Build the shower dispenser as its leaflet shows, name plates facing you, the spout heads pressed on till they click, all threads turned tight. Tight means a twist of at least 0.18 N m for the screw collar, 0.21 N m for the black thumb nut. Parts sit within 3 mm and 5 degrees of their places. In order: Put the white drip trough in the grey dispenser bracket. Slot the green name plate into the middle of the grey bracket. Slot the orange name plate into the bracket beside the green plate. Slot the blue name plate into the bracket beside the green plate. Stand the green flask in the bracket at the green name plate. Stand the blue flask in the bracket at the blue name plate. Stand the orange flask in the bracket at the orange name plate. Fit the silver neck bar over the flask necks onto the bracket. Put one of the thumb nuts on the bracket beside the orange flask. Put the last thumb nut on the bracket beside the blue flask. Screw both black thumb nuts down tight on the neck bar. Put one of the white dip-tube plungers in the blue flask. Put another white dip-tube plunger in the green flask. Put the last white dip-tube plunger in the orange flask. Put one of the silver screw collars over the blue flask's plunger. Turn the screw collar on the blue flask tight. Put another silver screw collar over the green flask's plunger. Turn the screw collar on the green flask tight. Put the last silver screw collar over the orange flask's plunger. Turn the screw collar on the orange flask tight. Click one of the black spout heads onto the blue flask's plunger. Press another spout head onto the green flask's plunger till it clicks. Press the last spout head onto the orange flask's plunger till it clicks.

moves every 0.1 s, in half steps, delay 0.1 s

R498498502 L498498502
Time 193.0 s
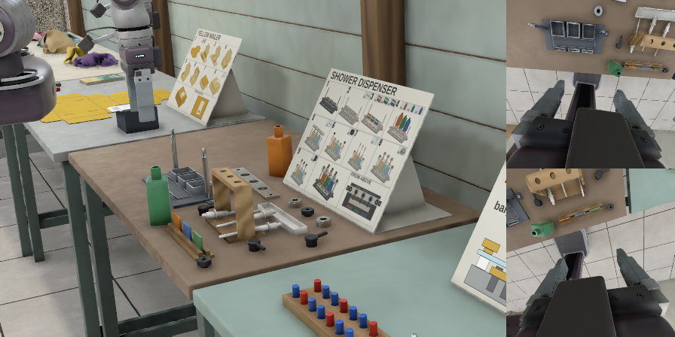C516 R444587639500600500529501404094e409468642 L435577716499600500529501404094e387471727

L492498511
L485496528500498500500
L475492553500496500500
L463490575500494500500
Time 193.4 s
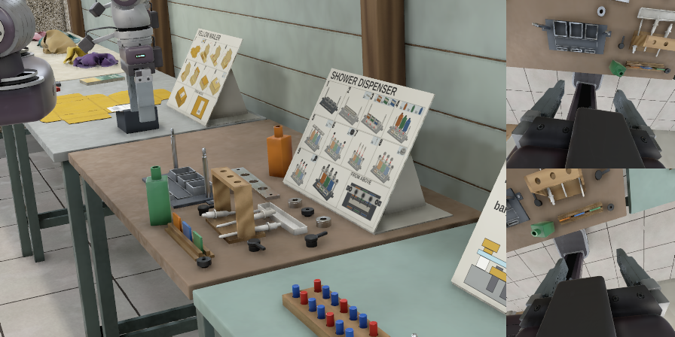C516 R444587639499600501529501404094e409468642 L432577721499600500530500405094e385469730

L454488590500492500500
L453488598500492500500
L453488599502492500500
L451488599504494501500
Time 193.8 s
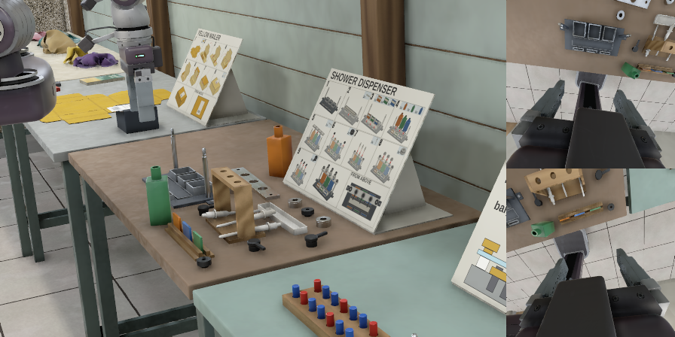C516 R444586639499600501529501404094e409468642 L423574741500600499536499407094e376466738

L454488594504494501500
L457490586502494500500
L466492569502494500500
L476494549
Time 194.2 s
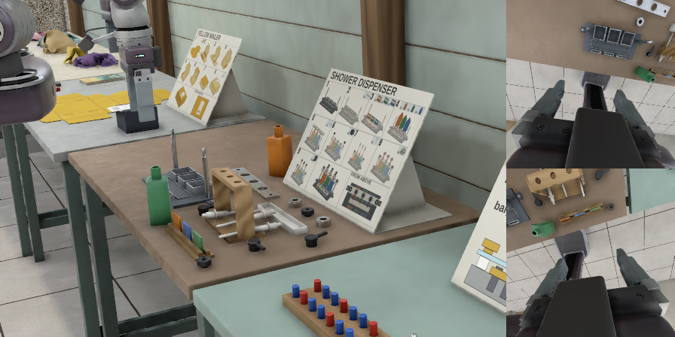C516 R444586639499600501529501404094e409468642 L414572759501600498540498408094e370465742

L485496528504498501500
hold
hold
L500498500
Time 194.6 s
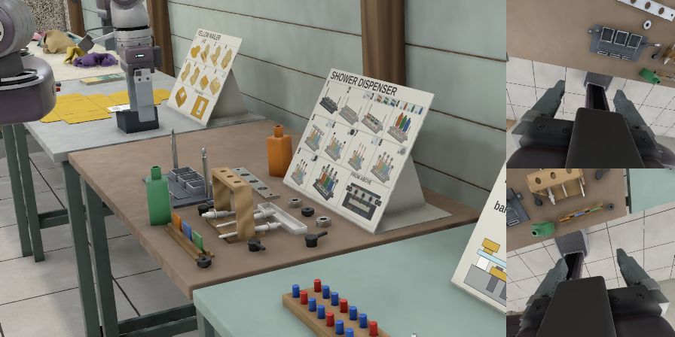C516 R444586639499600500529501404094e409468642 L413572762500600500541500409094e369465743

R498504500 L500504502
R498518500e502518500 L498518502e504518501
R498534500e500534500 L498534500e502534500
R500540500e498542500 L498540500e500542500
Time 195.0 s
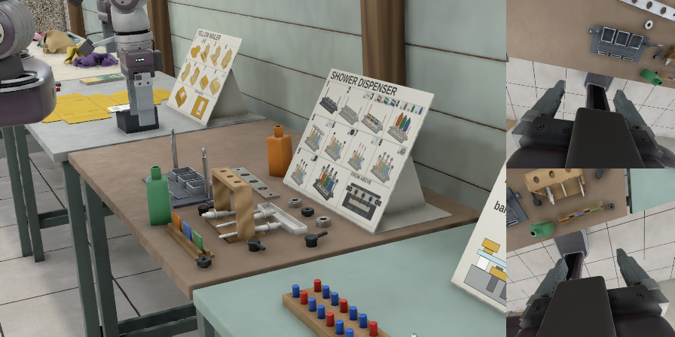C516 R443591639499600500529501404094e410472642 L413576762500600500541500409094e369468743

R500534500e496538501 L500534500e496540499
R498520500e494524501 L498520500e496526497
Le498510500
hold
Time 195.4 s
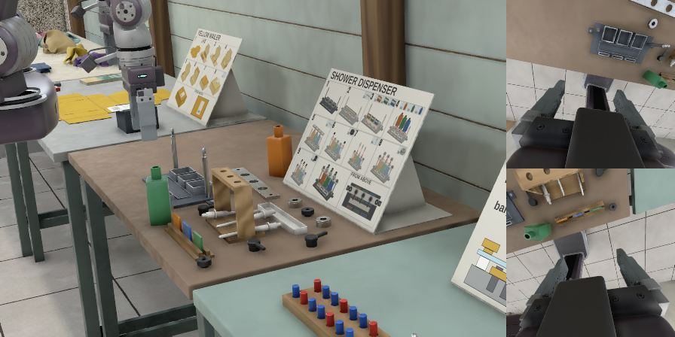C516 R444596639499600500529501404094e409477642 L413581762500600500541500409094e369474743

hold
hold
R514506511500494500460
R531514521500486500460
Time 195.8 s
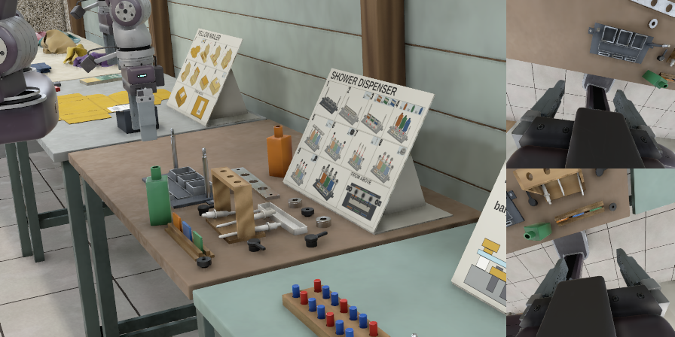C516 R445596639499600500531501405077e410478642 L413581762500600500541500409094e369473743

R553524535500476500460
R570532544500468498460
R579536550500464498463
R582538553500462498500
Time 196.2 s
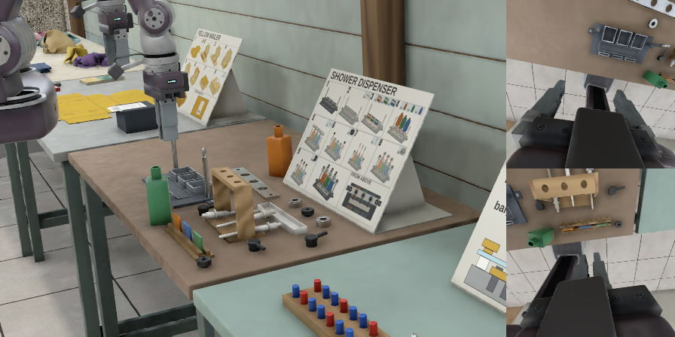C516 R458603648499600500550500413000e423485646 L413581762500600500541500409094e369473743

R584538555500462498500
R582536554502462498500
R582536553502462498500
R582538553500462498500
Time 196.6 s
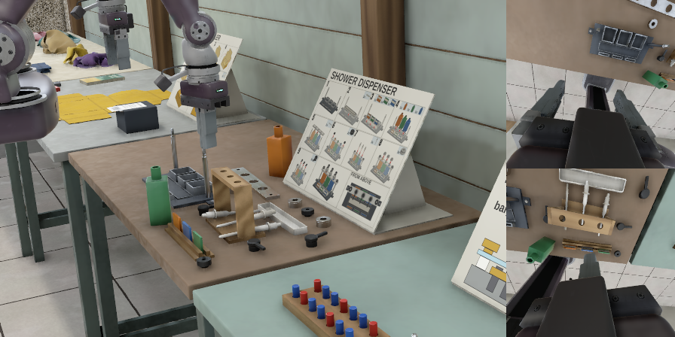C516 R476611660498600500572501431000e437496653 L413581762500600500541500409094e369473743

R582538553501462496500
R582538553501462496500
R580542552500462498500
R575550549500462498500
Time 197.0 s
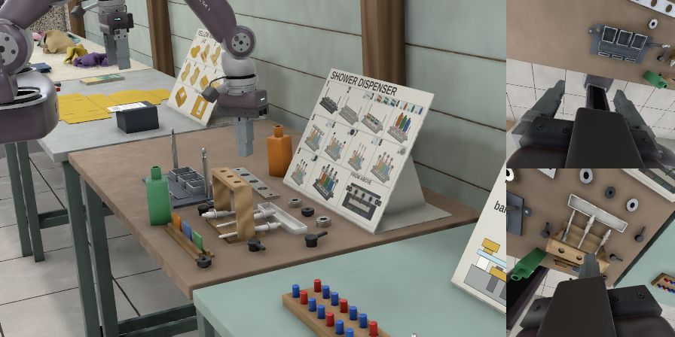C516 R493620671499600499588501453000e448511660 L413581762500600500541500409094e369473743

R566564542503462496500
R553578533503462496500
R533586520501464496500
R518584511501468496500
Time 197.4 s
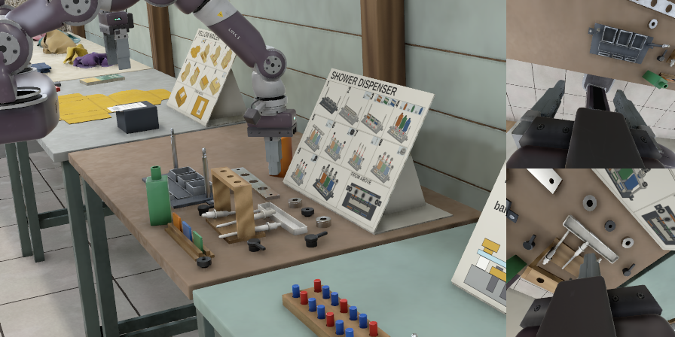C516 R504634678499600500597501476000e454526664 L413581762500600500541500409094e369473743

R508564503500478498500
R502542500500484498500
R500520500500468498500
R498506500500446498500
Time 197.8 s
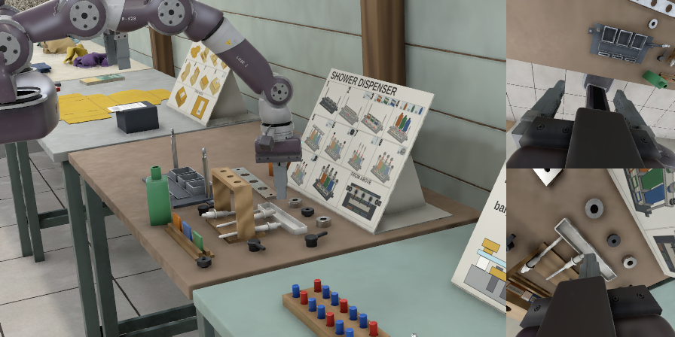C516 R506647679499600500600501498000e457541665 L413581762500600500541500409094e369473743

R498498500500434498500
R498498500500438500500
R498498498500460500500
hold
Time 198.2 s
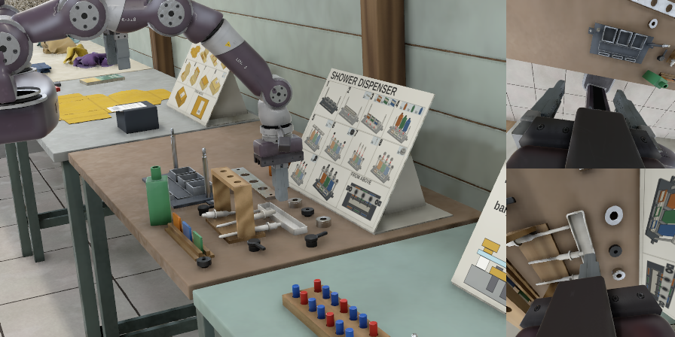C516 R506647679500600500592500538000e457541665 L413581762500600500541500409094e369473743

hold
hold
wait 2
R496496499
hold
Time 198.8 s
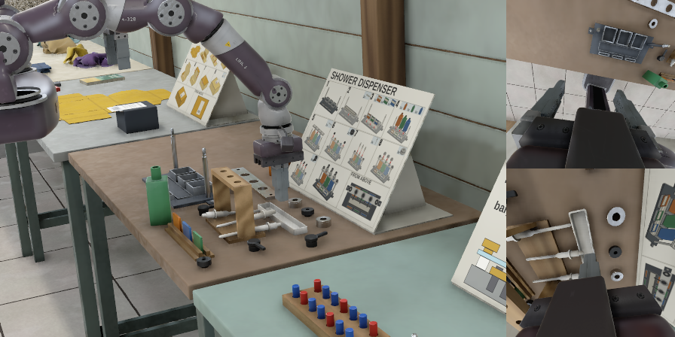C516 R505646679500600500592500539000e457540665 L413581762500600500541500409094e369473743

hold
hold
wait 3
R498514502
R497530504
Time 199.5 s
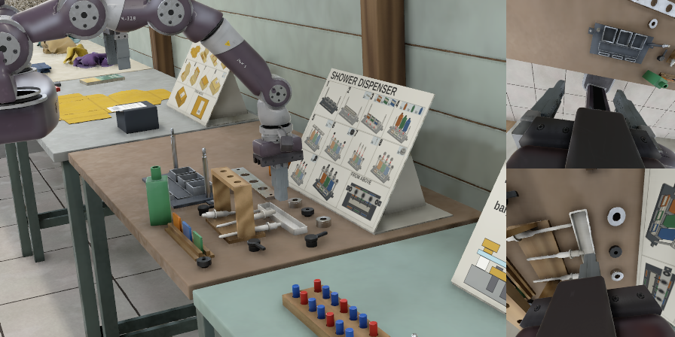C516 R505648679500600500592500539000e457541665 L413581762500600500541500409094e369473743

R493532503502498500500
R492524501
R486514498
R483504495
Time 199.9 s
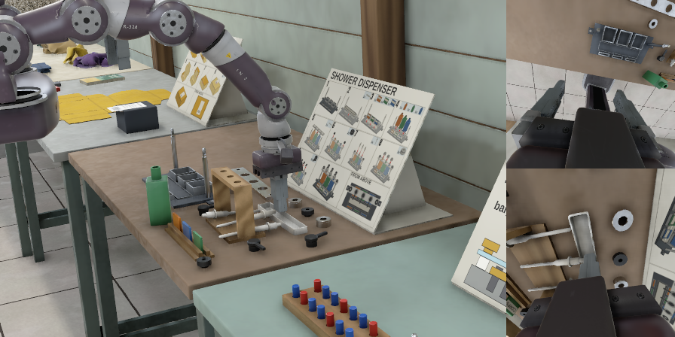C516 R504653679499600501592500539000e457546665 L413581762500600500541500409094e369473743

R483498493
R483498493
hold
hold
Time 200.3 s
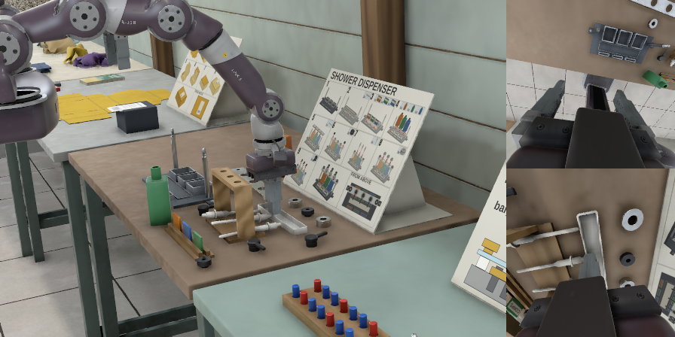C516 R501653678500600501592500539000e457543665 L413581762500600500541500409094e369473743

R498498500
hold
hold
R508496491
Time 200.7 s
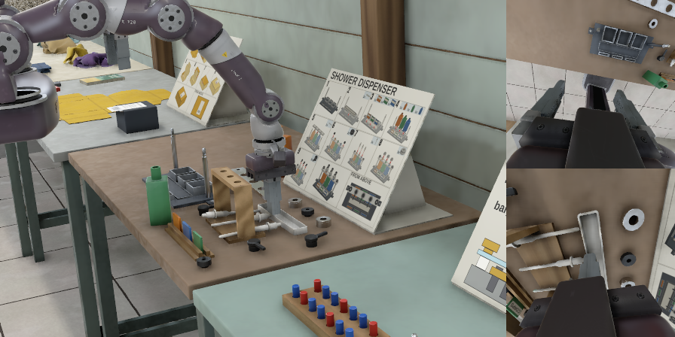C516 R501653678500600501592500539000e457543665 L413581762500600500541500409094e369473743

R516498480
R520502477
R517506481
R510512488
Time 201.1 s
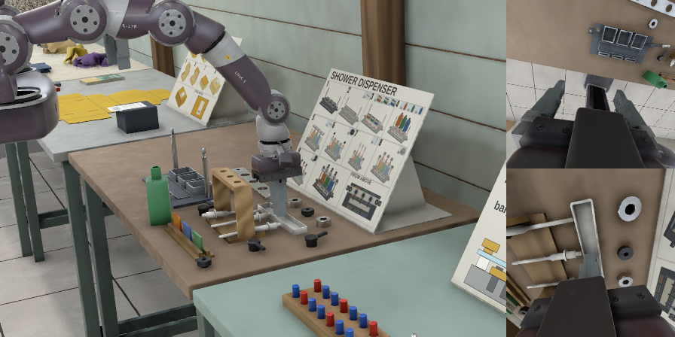C516 R505654675500600501592500539000e458545663 L413581762500600500541500409094e369473743

R503514496500500500518
R498510500
hold
hold
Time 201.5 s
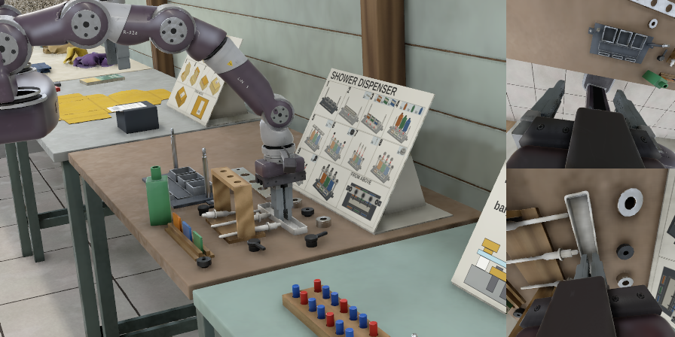C516 R506656674499600501592500539008e458549662 L413581762500600500541500409094e369473743

hold
hold
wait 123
R496482499 L494502513500494500500
R496456499 L489504529500488500500
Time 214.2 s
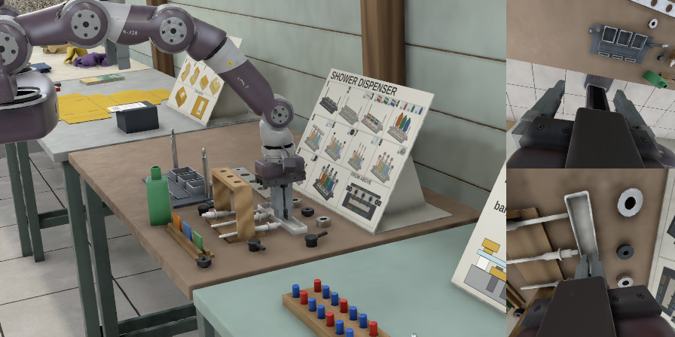C516 R505655674499600501592500539008e458548662 L413581763500600500542500409094e369474743

R500424500 L484506546500480500500
R498402502 L480508559500474500500
R493388503 L477510563500474502500
R488386508 L478510559502476502500
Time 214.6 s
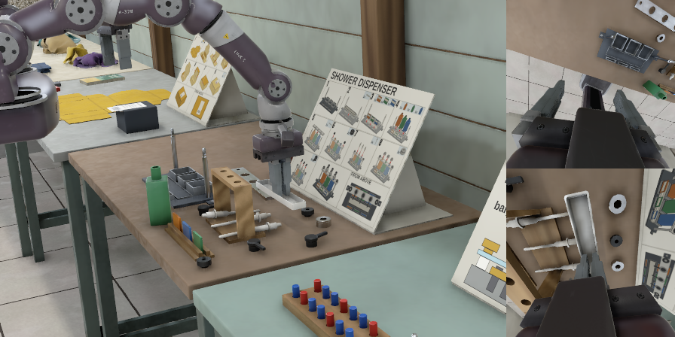C516 R505636674500600501592500539008e456531661 L409583775500600499557499418094e371475748

R474396524 L484506546502480500500
R456414543 L489504529502488500500
R439442563500500500500 L494502513502494500500
R426470577 L495500503
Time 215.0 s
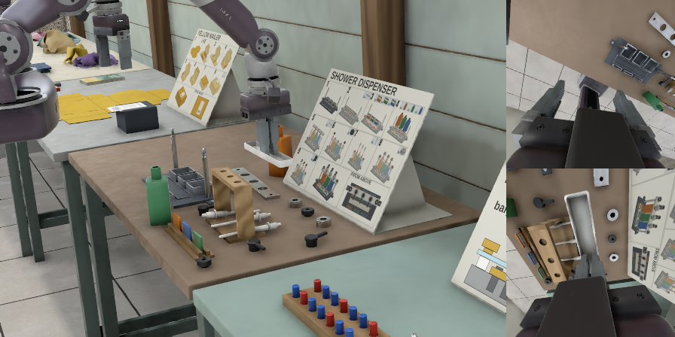C516 R499619681500600501592499539008e450517664 L407585781500600499564500424094e371476751

R419490582
R419498584
R419502584
R417502583
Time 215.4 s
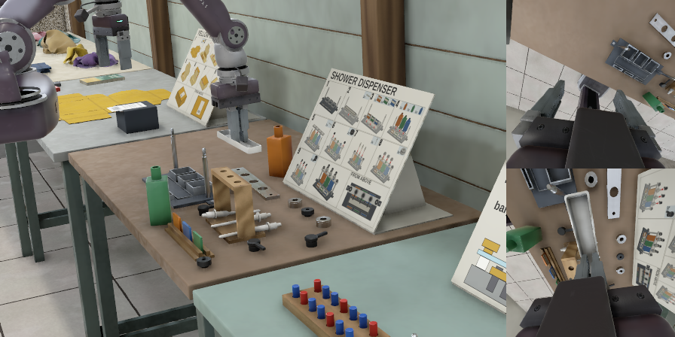C516 R483618698501600500592499539008e442509674 L407585782500600500565500424094e372476751

R417500583
R419500584
R419502584
R419502584
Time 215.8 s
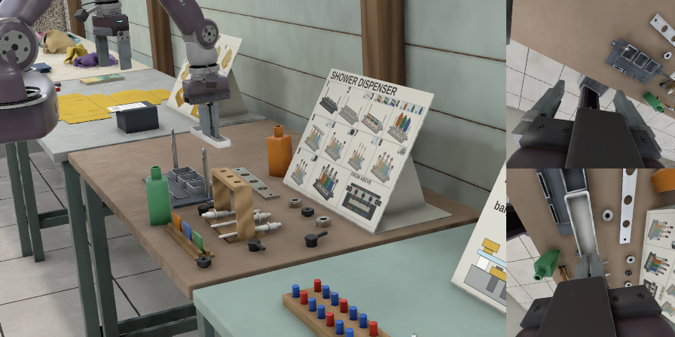C516 R466618715501600500592500539008e433507685 L407585782500600500565500424094e372476751

R419504582
R422510580
R426530575
R436554566
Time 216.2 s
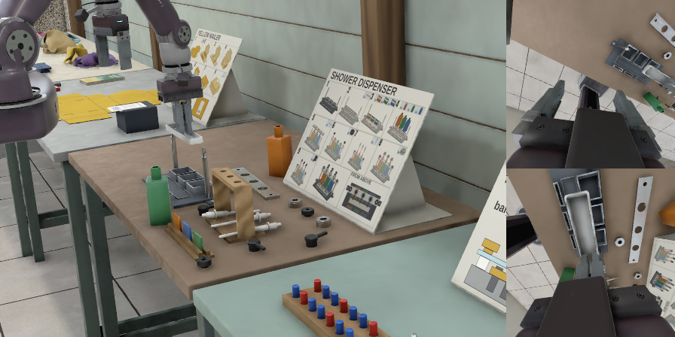C516 R448621734500600500592500539008e422510698 L407585782500600500565500424094e372476751

R456580545
R474598524
R486604508
R496596501
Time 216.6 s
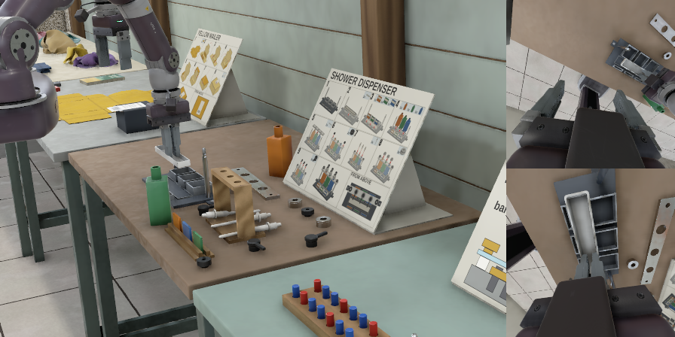C516 R441641741500600499592500539008e421526707 L407585782500600500565500424094e372476751

R498570498
R498546498
R498524498
R498524498
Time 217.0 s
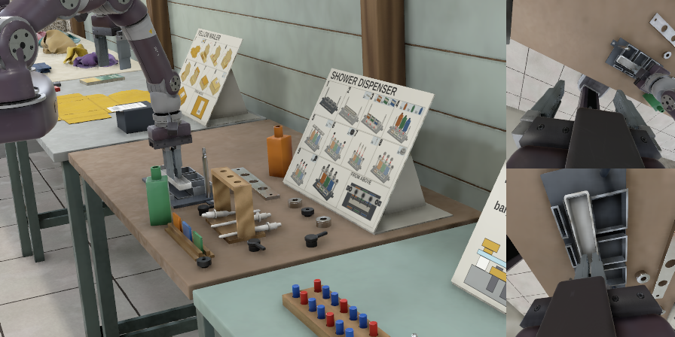C516 R441649741501600500592499539008e422533709 L406584781500600500565500424094e372476752

hold
hold
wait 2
L506498501
hold
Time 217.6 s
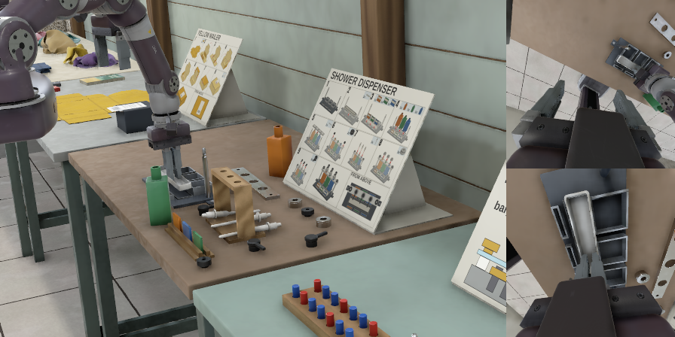C516 R441649741502600501592498539008e422533709 L406584781500600500565500424094e372476752

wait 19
L504500501
hold
hold
hold
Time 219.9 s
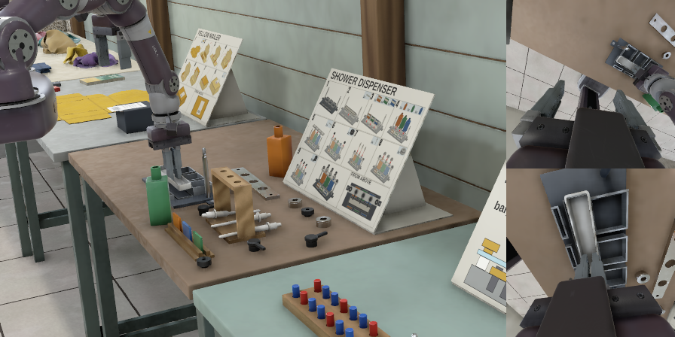C516 R441649741501600501592498539008e422533709 L407584781500600500565500424094e372476752

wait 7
R497528493499500504500
R495536491499500506500
R496538489
R497520493497498504500
